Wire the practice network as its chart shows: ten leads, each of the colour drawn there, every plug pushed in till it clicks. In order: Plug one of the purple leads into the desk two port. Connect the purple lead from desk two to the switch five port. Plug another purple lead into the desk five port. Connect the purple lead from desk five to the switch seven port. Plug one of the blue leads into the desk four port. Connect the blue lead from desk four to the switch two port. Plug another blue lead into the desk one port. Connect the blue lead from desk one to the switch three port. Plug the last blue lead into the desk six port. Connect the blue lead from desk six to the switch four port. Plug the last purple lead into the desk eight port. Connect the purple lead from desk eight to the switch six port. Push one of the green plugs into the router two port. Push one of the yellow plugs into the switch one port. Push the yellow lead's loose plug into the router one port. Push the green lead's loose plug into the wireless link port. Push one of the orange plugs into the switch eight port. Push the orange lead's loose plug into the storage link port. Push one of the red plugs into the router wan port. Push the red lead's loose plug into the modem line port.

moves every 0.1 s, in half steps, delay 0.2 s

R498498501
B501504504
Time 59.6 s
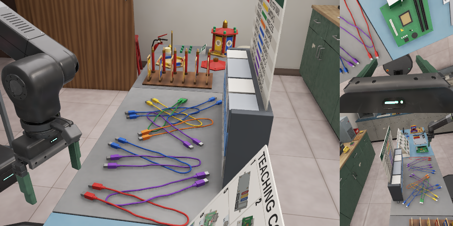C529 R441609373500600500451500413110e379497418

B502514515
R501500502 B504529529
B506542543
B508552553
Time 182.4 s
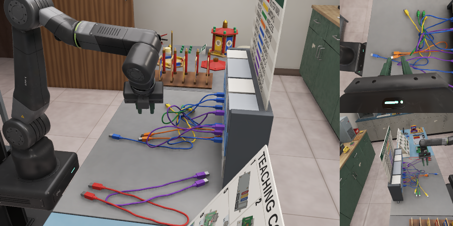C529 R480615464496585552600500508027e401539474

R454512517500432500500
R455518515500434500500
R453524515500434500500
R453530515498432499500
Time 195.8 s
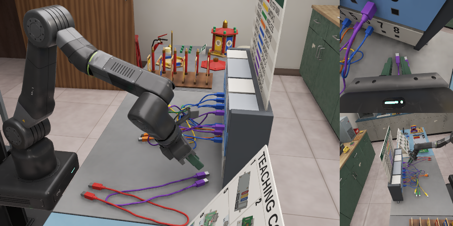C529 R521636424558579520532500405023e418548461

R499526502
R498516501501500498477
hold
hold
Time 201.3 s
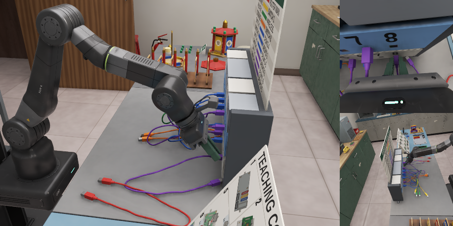C529 R534632427560580492486500401013e423549470

hold
R498498501500500500500
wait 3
R498498501500500500514
hold
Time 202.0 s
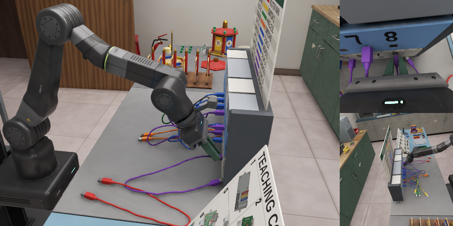C529 R534632427560579491486500401013e422548470

hold
hold
hold
hold
R498498501
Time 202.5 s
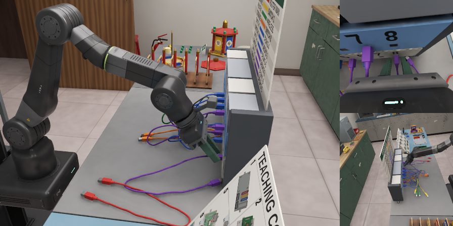C529 R534632428560579491486500401027e422548470

R491490502
R484478500
R473468491500492500500
R469466477500480500500
R471478459500466500500
R480494449500454500500
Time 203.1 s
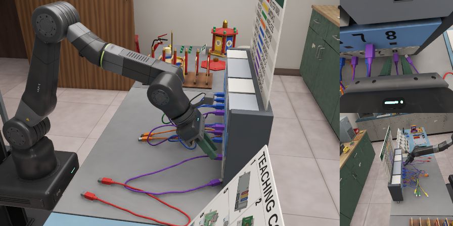C529 R531628427560579493488500401027e419547470

R492518450501448498500
R498538460501446498500
R502544476500462500500
R503534490500482500500
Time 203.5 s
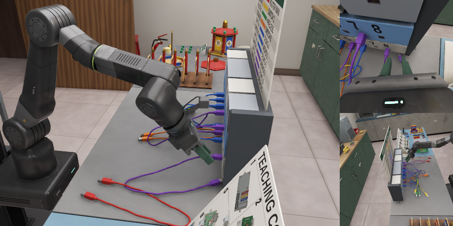C529 R527627417560579511519500402027e419549461

R500518500
hold
hold
hold
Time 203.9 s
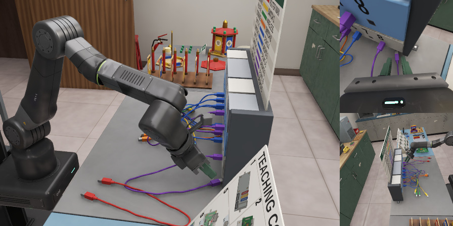C529 R528634414557579522536500407027e425554454

R503506503
R507514504500498500500
R513528507501498498500
R513534507
R509534506
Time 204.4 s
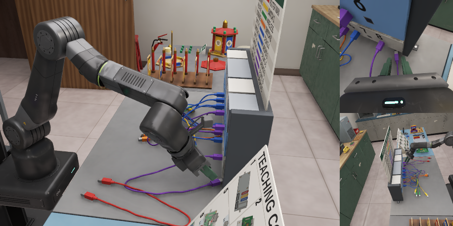C529 R529636414557579523536500407027e426554454

R505526503
R501518502
R499512502501500498473
hold
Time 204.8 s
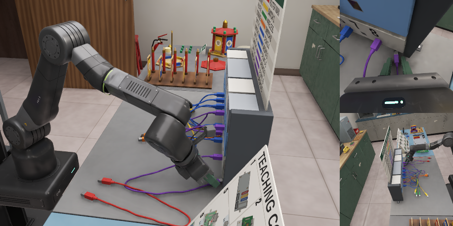C529 R531643415558578523537500407027e429557453

hold
R499500502
hold
hold
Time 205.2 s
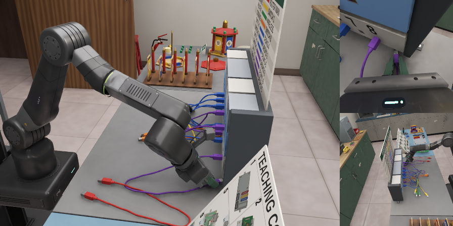C529 R531645415558578523537500407013e430557452

R498500501
R485496496
R468486489
R455454484
R450422485
R457402497
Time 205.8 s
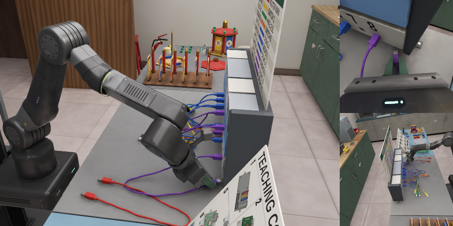C529 R528644414558578523537500407013e428556452

R470394511499504502500
R485392527498510501500
R492396539500516500500
R496412553500522500500
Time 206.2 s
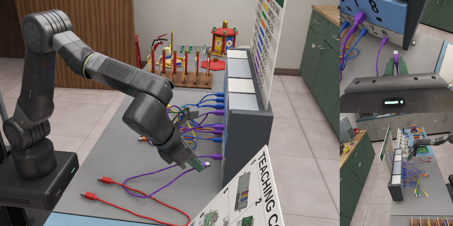C529 R520625413558578522536500407013e417549456

R499434566500528500500
R503462583500536500500
R505486599500542500500
R514500605500542500500
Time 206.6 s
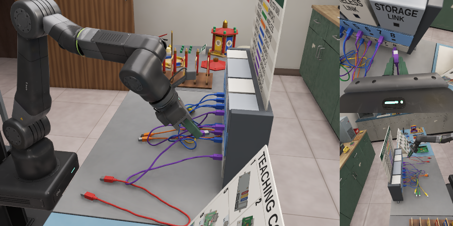C529 R519606425561578511517500401013e405541470

R523508601500538500500
R538522576500524500500
R546534547500510500500
R541536519
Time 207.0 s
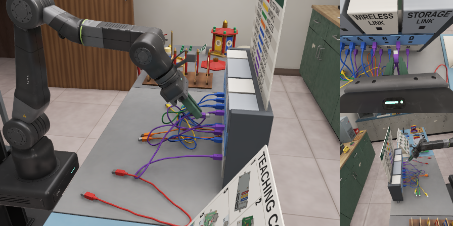C529 R522606444561579494491500400013e401539479

R530526506
R515512498
hold
hold
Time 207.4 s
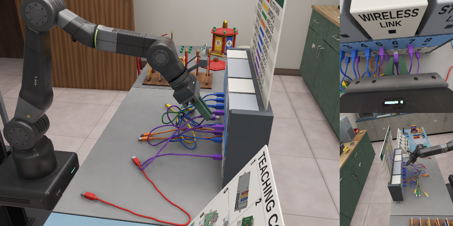C529 R530613451561579491486500401013e409542480

hold
hold
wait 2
R496498499
hold
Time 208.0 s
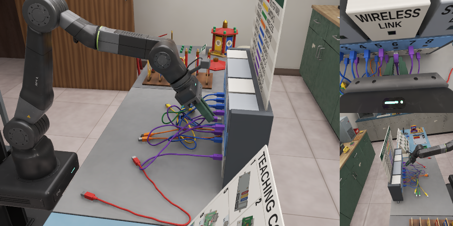C529 R531613450561579491486500401013e410542480

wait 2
R500498500
R504500499
R509500498
R511500499
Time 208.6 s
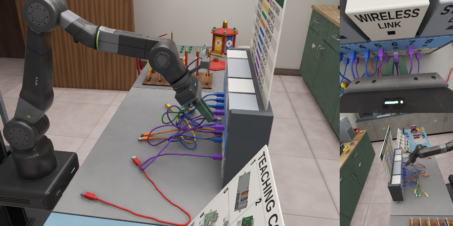C529 R532614450561579491486500401013e410542480

R511498499
R511498499
R509498498
R511498499
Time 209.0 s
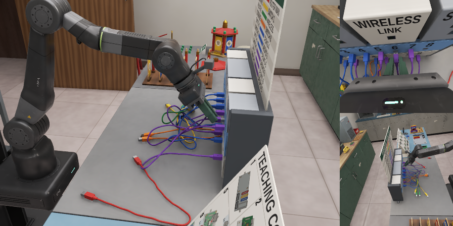C529 R534614450561579491486500401013e412543480

R513498499
R513498499
R513500499
R515500498
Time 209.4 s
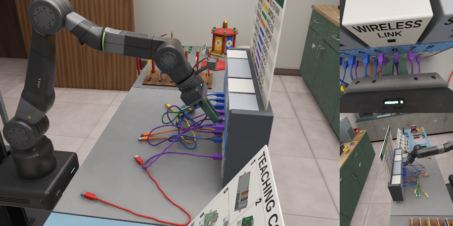C529 R535614449560580492486500401013e414544479

R517500498
R517500498
R517500498
R517500498
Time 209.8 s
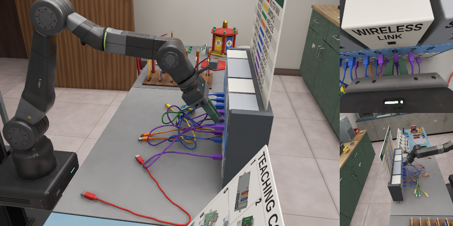C529 R536614449560580492486500401013e415544479

R519500499
R521502497
hold
R519502497
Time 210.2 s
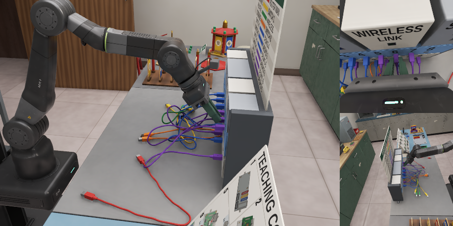C529 R536613449559580492486500401013e416544479

R515500498
R511500499
R506500500
R502500501
R498498499
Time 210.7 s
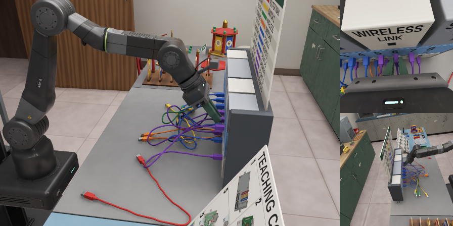C529 R536613449560580492486500401013e416544479

hold
hold
R498498499501500498510
R498498499501500498508
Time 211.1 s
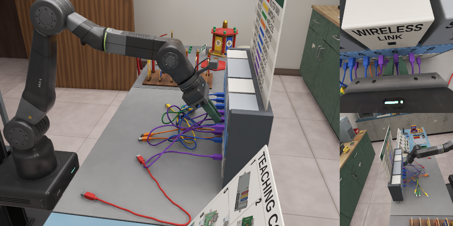C529 R536614449561579491486500401013e415544479

hold
hold
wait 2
R493494502
R484480504
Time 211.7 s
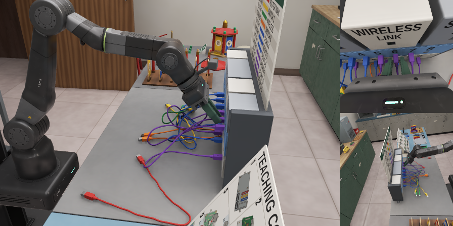C529 R536614449561579492486500401021e414544479

R474464514500498500500
R460452533499490502500
R457454555501474504500
R462466575500452508500
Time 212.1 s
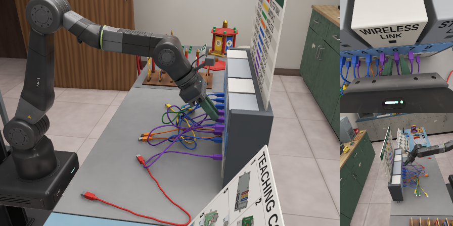C529 R533610450561579492487500401021e411542480

R472478584499438510500
R477486587497432512500
R481492588497430512500
R483496589495428511500
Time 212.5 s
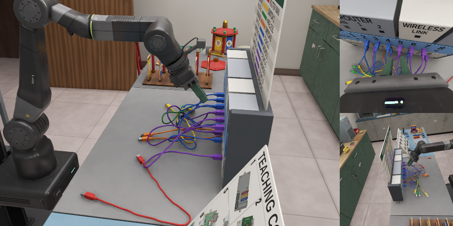C529 R525602467555582513523500403021e404540481

R485496587495430511500
R485494589494430509500
R483496589492430508497
R483498589492430506500
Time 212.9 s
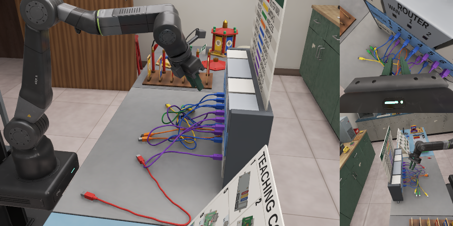C529 R522601483539587531563500422021e408541483

R484504585492434506500
R486516579493444504500
R487528565493460502500
R490536537496478501500
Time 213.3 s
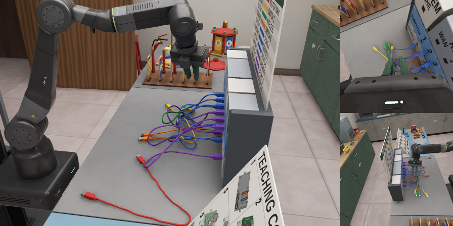C529 R519601502516590540593500463018e417545487

R495532513500492500500
R498518501
hold
hold
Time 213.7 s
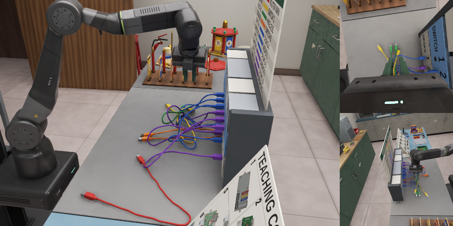C529 R518608511507592539598500482018e420547490

R500506508
R501518519
R504534532498502499500
R506544541498504499500
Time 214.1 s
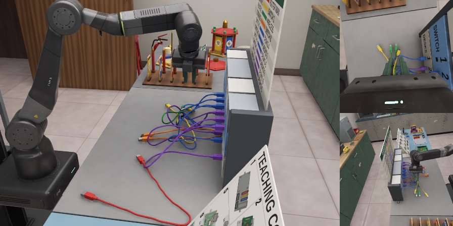C529 R518609512507592539598500482018e420547490

R507550545498504499500
R505552545498506501500
R505556543498508501500
R504560538498508499500
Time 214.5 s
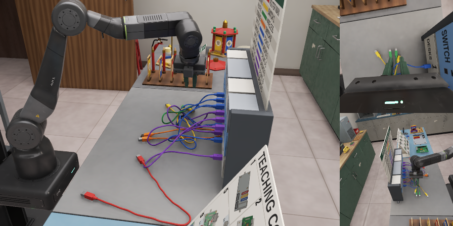C529 R519620521508592538598500480018e423549495

R503564528498506499500
R502566517498506499500
R500564508
R498558499
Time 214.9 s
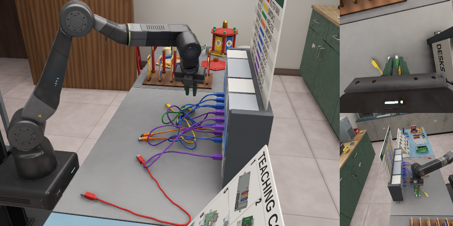C529 R520632528509593536597500475018e426551498

R494540484
R491518471
R489504472
R492502481
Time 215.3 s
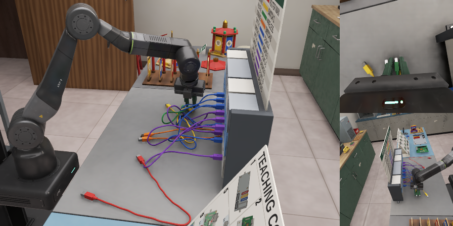C529 R520644528510593535596500473018e429553499

R496502491
hold
hold
R499500498498500501482
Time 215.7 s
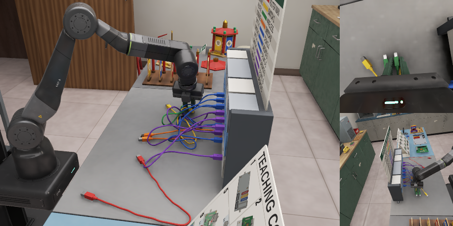C529 R519645524510593536596500473018e428552498

hold
R498498499500500500500
R498498499
hold
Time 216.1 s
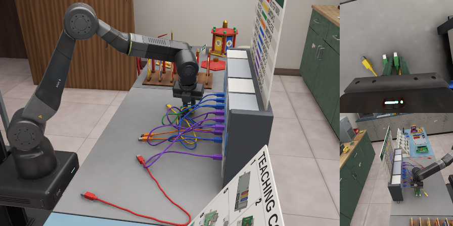C529 R519645524509593535596500473012e428552498

hold
hold
hold
R497482497
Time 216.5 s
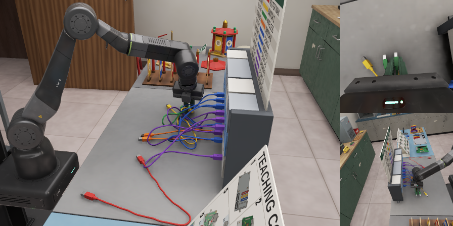C529 R519645524510593535596500473011e428552498

R496462493
R495432486
R494412482
R493396478
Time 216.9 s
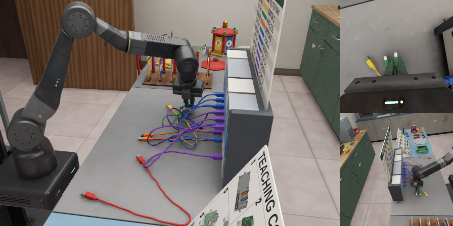C529 R519640523510593535596500473011e427551497

R495394472501502502500
R497398464506512510500
R499410458511522521500
R500430459519532530500
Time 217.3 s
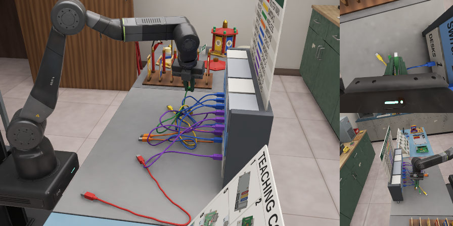C529 R518616517508593536595503470011e421547493

R501450463526540536500
R501464463532544537500
R501470463534546536500
R504472462535546534500
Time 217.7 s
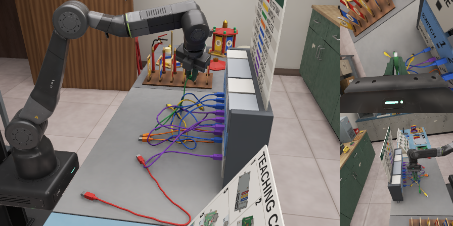C529 R519604509498586551579532448011e426550487

R504472460537546530500
R505472458539546527500
R503474455540546523500
R503476457542548519500
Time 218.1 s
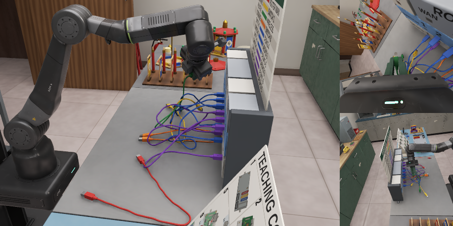C529 R520599501500571570552560439011e428551480

R505476456543548517500
R507476456543548516500
R509480457544548512500
R511482457546548508500
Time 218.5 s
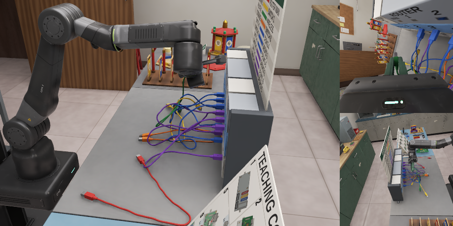C529 R522594491523545587518585451011e421548470

R514482456544548505500
R518488455545548503500
R522494456543546501500
R535508460535540499500
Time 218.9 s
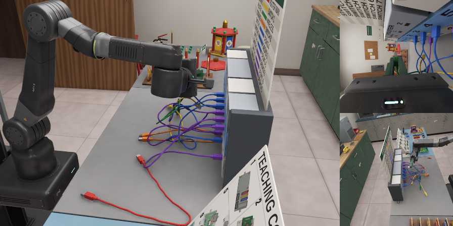C529 R525591483548521585503597475011e415545468

R546518467528530497500
R540522480515516498500
R527520491504506499500
R513510499
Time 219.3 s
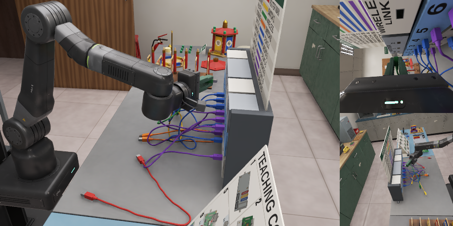C529 R533593475569501572500600499011e415546465

hold
R498498501500500500500
hold
hold
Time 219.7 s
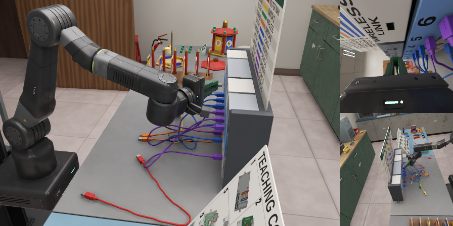C529 R536595474570500571500600500011e419548463

R499498502
R503498503500502500500
R508498502500504500500
R510496503500506500500
R510496503500506500500
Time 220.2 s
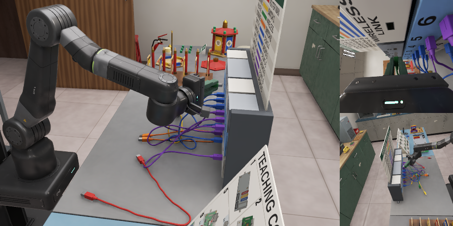C529 R536596474570500571500600500011e419548463

R510498503
R510498501
R511498499
R509498498
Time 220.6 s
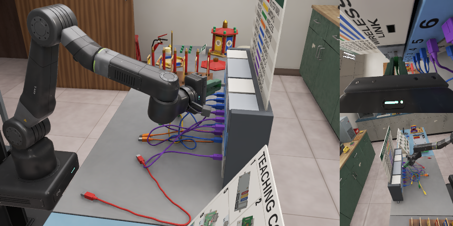C529 R538595474573500568500600500011e419548464

R508498500
R508498500
R502498501
hold
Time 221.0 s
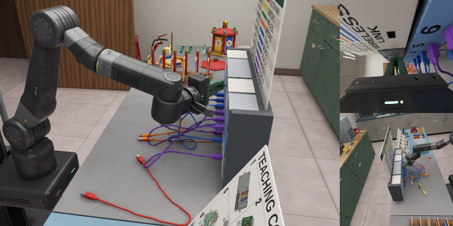C529 R541595474573500569500600500011e421549464

hold
R498498501500500500510
hold
hold
hold
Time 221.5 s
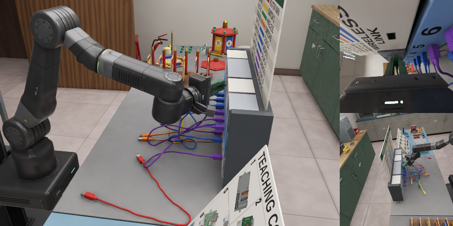C529 R541595474573500569500600500011e421549464

hold
hold
R496498501
R489498501
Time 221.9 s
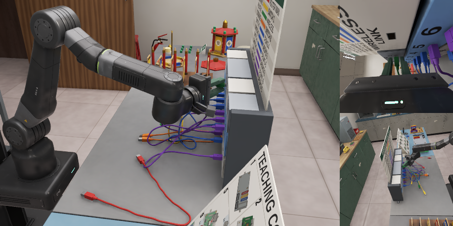C529 R541595474573500569500600500021e421549464

R487498503500500500479
hold
hold
hold
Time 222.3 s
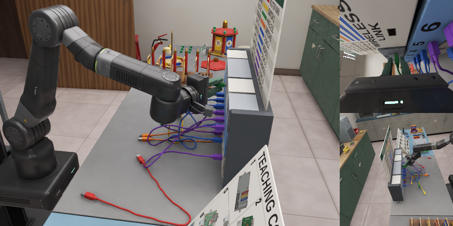C529 R539595474573500569500600500021e420548464

R498500501
hold
hold
hold
hold
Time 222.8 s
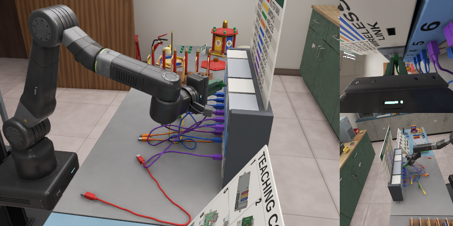C529 R539595474573500569500600500011e420548464

R498500501500500500500
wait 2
R499500502
R504500501500498500500
R506500500500496500500
R510500501
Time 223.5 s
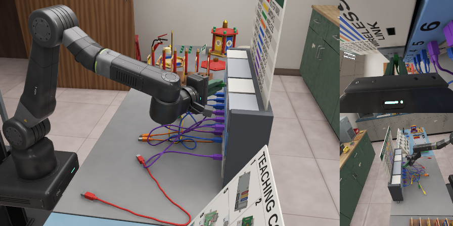C529 R539595474573500569500600500011e420548464

R512500501499500502500
R512500501
R512502501
R512502501
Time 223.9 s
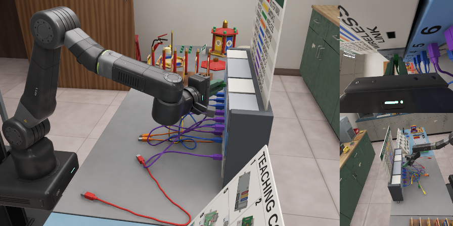C529 R540595474571500570500600500011e421549463

R512502501
R515502500
R518502501
R521502499
